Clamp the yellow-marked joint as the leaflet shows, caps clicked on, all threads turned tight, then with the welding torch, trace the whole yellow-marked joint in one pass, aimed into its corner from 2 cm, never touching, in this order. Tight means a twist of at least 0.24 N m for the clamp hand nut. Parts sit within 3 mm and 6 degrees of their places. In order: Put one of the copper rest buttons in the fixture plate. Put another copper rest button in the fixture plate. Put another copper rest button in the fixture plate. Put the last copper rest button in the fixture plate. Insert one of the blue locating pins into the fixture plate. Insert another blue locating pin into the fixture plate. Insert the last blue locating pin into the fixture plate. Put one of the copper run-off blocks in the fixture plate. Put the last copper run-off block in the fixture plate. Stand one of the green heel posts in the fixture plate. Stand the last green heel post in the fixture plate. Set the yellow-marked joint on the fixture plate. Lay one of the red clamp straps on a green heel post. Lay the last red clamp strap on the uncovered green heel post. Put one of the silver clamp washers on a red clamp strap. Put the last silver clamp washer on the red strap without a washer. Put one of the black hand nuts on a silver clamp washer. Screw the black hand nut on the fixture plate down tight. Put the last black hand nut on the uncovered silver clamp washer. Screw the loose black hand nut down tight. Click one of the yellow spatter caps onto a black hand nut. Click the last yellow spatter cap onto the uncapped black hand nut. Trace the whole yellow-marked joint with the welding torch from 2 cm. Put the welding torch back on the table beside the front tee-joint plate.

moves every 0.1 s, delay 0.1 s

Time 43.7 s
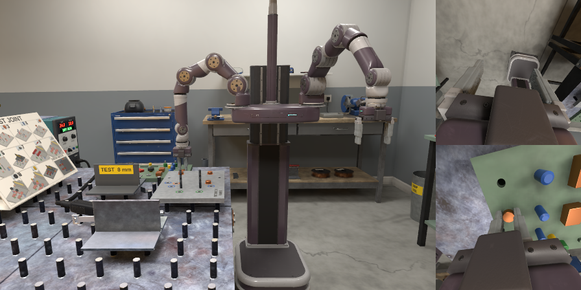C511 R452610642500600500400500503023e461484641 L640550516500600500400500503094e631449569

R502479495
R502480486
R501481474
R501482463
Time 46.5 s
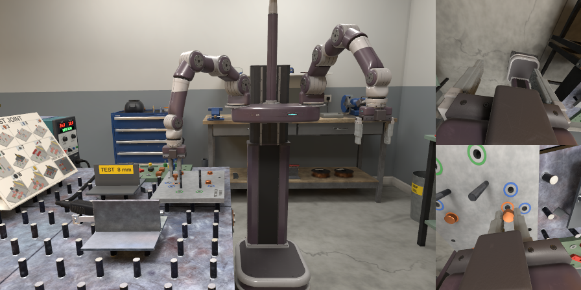C511 R454593561500600500400500503023e473471581 L640550516500600500400500503094e631449570

R502502501
R502503501
R502504501
R501504501
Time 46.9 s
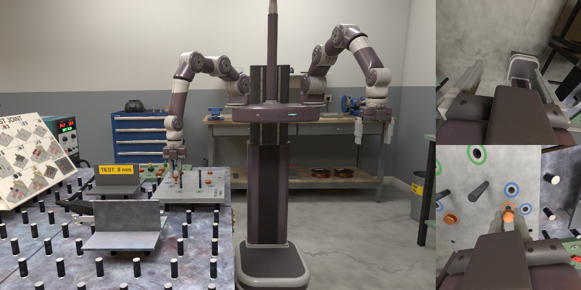C511 R454594561500600500400500503023e473472580 L640550516500600500400500503094e631449570

R501504501
R501504501
R501504501
R501504501
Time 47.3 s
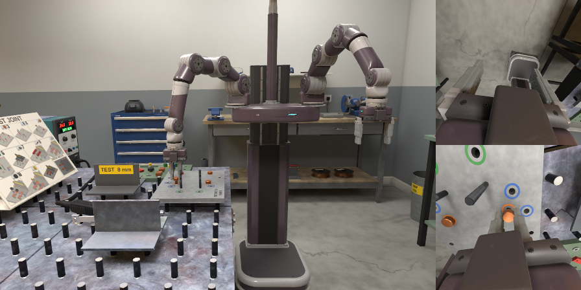C511 R454596561500600500400500503023e473474580 L640550516500600500400500503094e631449570

R501504501
R501504501
R501504501
R501504501
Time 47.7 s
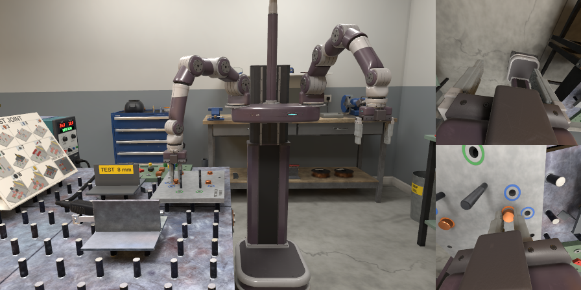C511 R454598561500600500400500503023e473476580 L640550516500600500400500503094e631449570

R501504501
R501503501
hold
hold
R501499501
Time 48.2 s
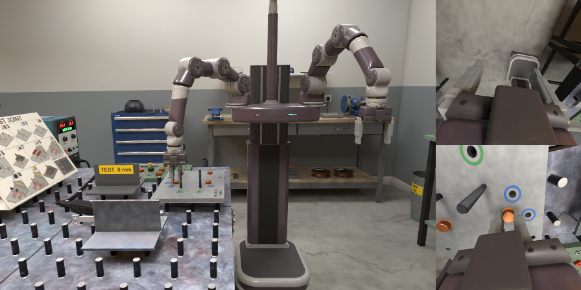C511 R454600561500600500400500503023e472477579 L640550516500600500400500503094e631449570

hold
hold
hold
R501499501500500500513
hold
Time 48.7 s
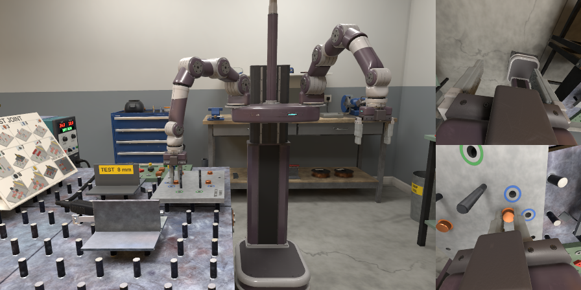C511 R454600561500600500400500503024e472477579 L640550516500600500400500503094e631449570

hold
hold
R500496501
R500489501
R500484504
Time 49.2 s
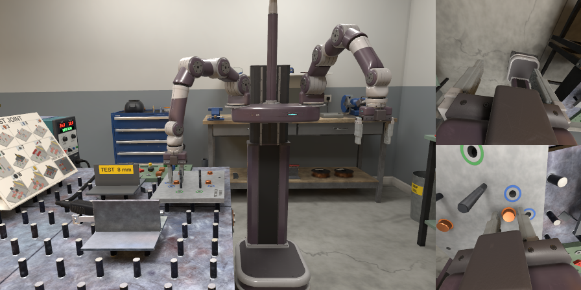C511 R454599561500600500400500503036e472477579 L640550516500600500400500503094e631449570

R498484512
R496488522
R493493534
R491497543
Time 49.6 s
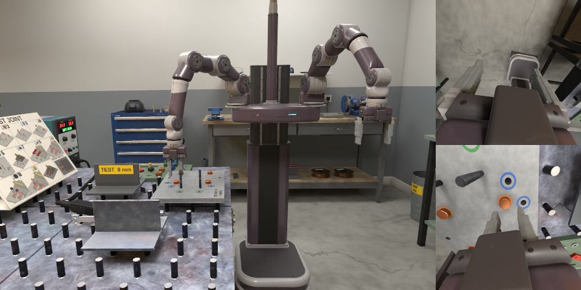C511 R453594567500600500400500503036e472471583 L640550516500600500400500503094e631449570

R490499550
R489499553
R489499554
R489500554
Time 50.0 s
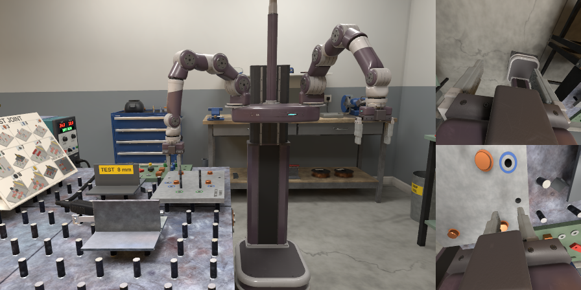C511 R449593587500600499400500503036e465468595 L640550516500600500400500503094e631449570

R489501554
R489503554
R489505554501499500500
R489507554
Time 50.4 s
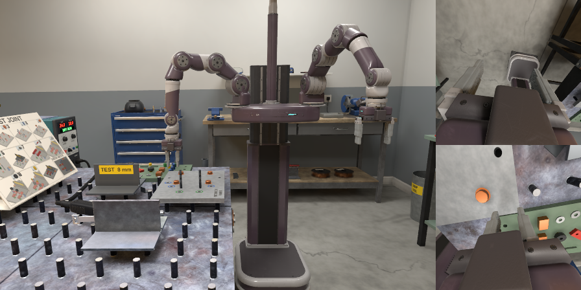C511 R444594609501600499400501503036e458468611 L640550516500600500400500503094e631449569

R489508555
R489508554
R490507551
R492506545
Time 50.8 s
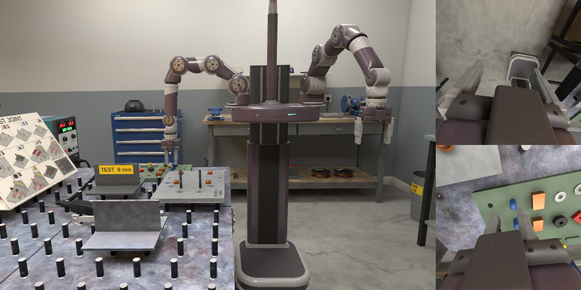C511 R439598630501600499400501502036e454471629 L640550516500600500400500503094e631449569

R494504534
R496502522
R498501511
hold
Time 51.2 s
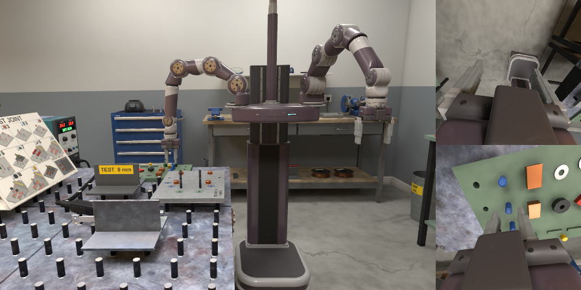C511 R437600642501600499400501502036e453474640 L640550517500600500400500503094e631449569

hold
hold
R502505500501501501500
R502510500
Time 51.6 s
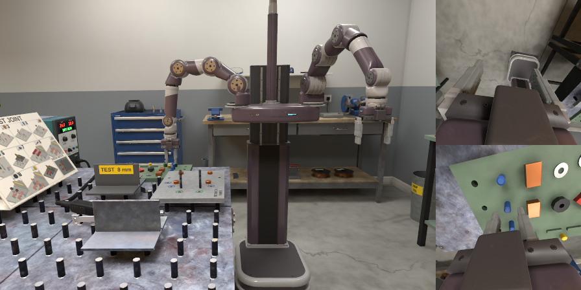C511 R437600642500600500400500502036e453474641 L640550516500600500400500503094e631449569

R502514500
R501514500
R501513501
R501510501
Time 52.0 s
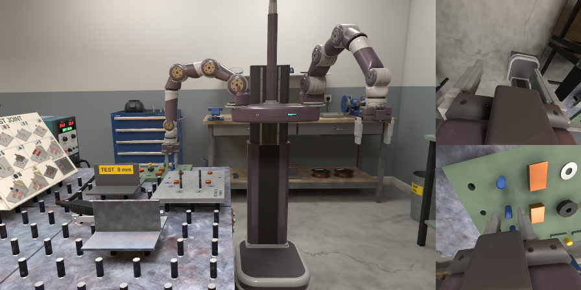C511 R437606642500600501400500503036e452479640 L640550516500600500400500503094e631449569

R501506501
hold
hold
R501499500500500500471
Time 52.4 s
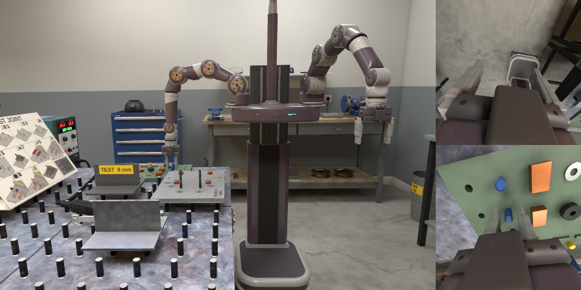C511 R437608642500600501400500503036e451482641 L640550516500600500400500503094e631449569

hold
hold
hold
R501498501
R501491501
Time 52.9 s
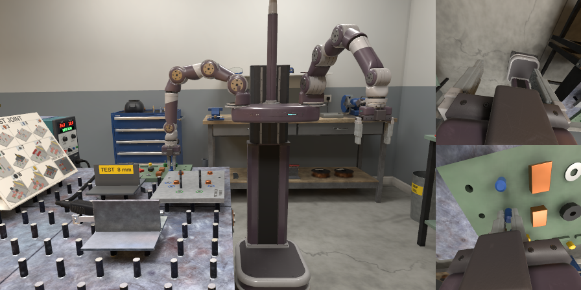C511 R437608642500600501400500503015e451482640 L640550516500600500400500503094e631449569

R501483500
R501478498
R502477494
R503475484
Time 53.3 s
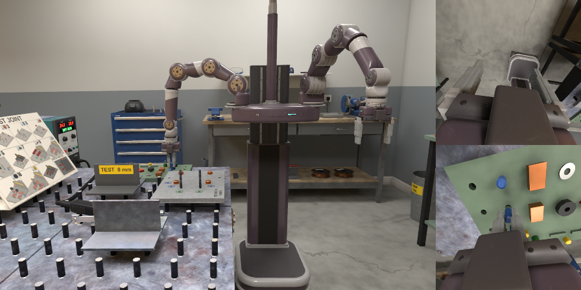C511 R437603642500600501400500503015e452477640 L640550516500600500400500503094e631449569

R505474472
R508477460
R509482451
R510487446499500500500
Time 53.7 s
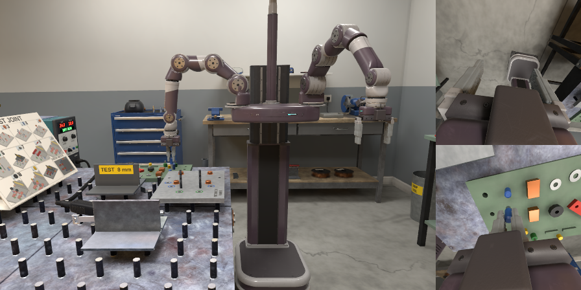C511 R439593631499600501400499503015e455468631 L640550517500600500400501503094e631449569

R509490445
R510492445
R510494444
R510495444
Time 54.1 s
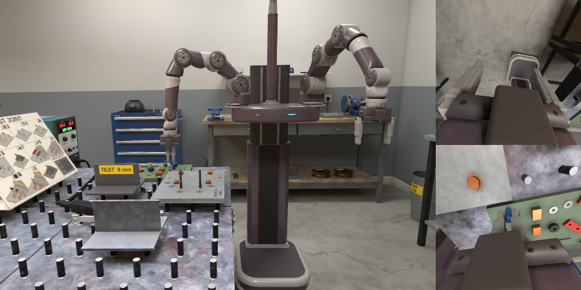C511 R442589609499600501400499503015e460464614 L640550516501600500400501503094e631449569

R510496444
R510496444
R510496444
R510496445
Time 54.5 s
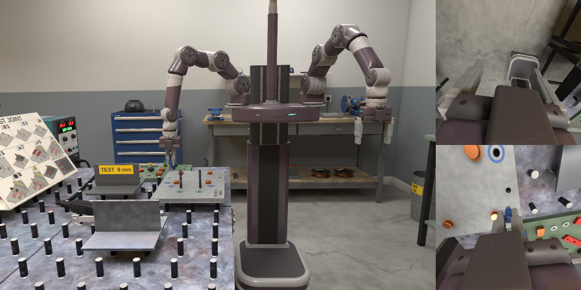C511 R445587586499600502400499503015e466464597 L640550516501600500400501503094e631449570

R510498445
R509501447
R508505451
R506506462
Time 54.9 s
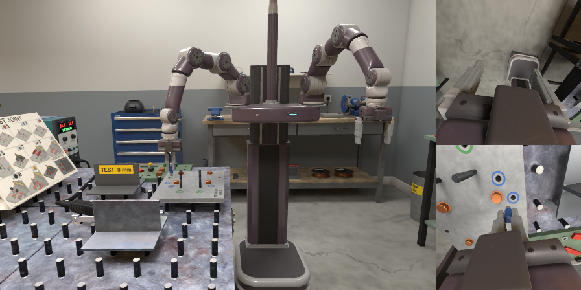C511 R449587564499600502400499503015e473467584 L640550516500600500400500503094e631449570

R505505474
R503503487
hold
hold
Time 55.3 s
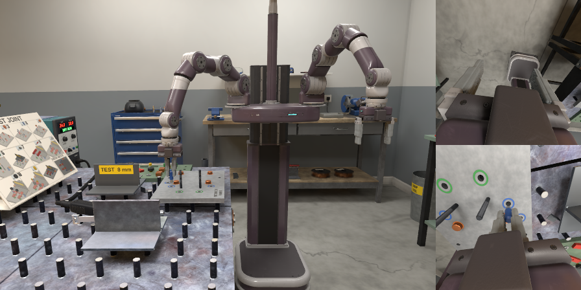C511 R451589552499600501400499503015e476472578 L640550516500600500400500503094e631449570

hold
hold
hold
R501500500
R500502501499500499500
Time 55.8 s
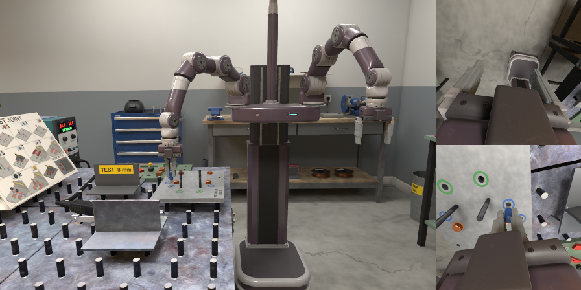C511 R451589551499600501400499503015e476472578 L640550516500600500400500503094e631449570

R500503501
R500504501
R500504501
R501504501
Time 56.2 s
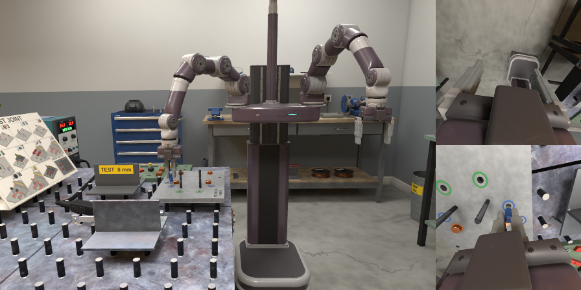C511 R450591551500600500400500503015e475474578 L640550516500600500400500503094e631449570

R501504501
R501504501
R500504501
R500504500
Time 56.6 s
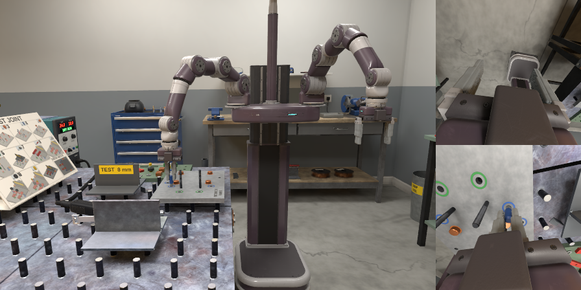C511 R450594552500600500400500503015e475476578 L640550516500600500400500503094e631449570

R501504500
R501503501
R501503501
R501504501
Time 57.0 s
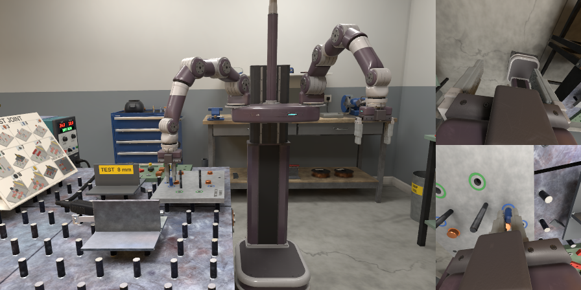C511 R450596551500600500400500503015e474478577 L640550516500600500400500503094e631449570

R501503501
hold
hold
R501500501500500500513
hold
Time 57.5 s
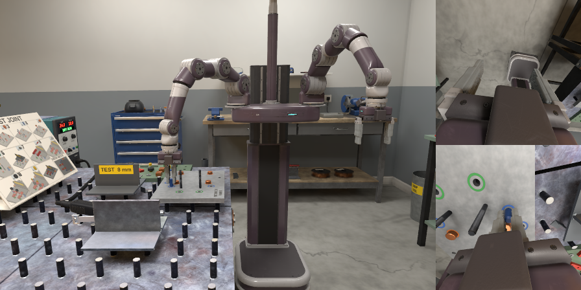C511 R450597551500600500400500503015e474479577 L640550516500600500400500503094e631449570

hold
hold
R500493501
R500485501
